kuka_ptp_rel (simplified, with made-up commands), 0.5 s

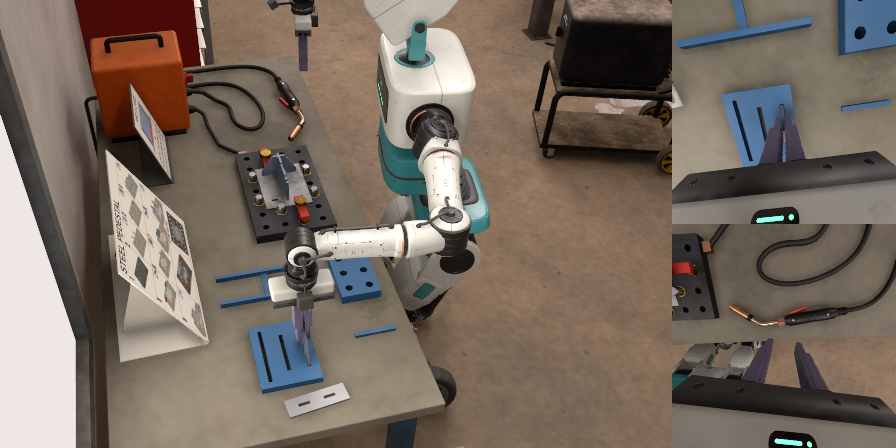R joints 119 78 -93 121 -71 108 46, 336 -350 178, 0 0 -100, -1 -100 0, 40. L joints 103 89 -102 85 90 -91 -83, 376 588 46, 0 0 -100, -98 -18 0, 6. Torso joints 312. Base. Camera 401 1652 1308, -6 -75 -66, -100 7 2

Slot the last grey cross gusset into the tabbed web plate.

R: PTP_REL {A1 -0.02, A2 0.09, A3 -0.01, A4 -0.01, A5 -0.04, A6 -0.01, A7 -0.10}
L: PTP_REL {A1 2.25, A2 -0.58, A3 3.53, A4 1.43, A5 -0.10, A6 -5.87, A7 3.03}
L: GRIP(0.4)
